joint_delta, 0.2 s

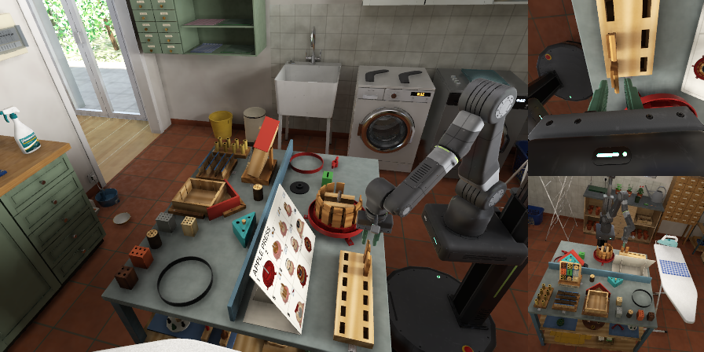R joints -33 34 96 0 50 -49, 468 190 141, 0 0 -100, 99 -13 0, 26. Torso joints 467. Base. Camera 720 960 979, 12 -80 -59, -99 -12 -4

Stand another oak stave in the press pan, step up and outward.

R501517508500475499500
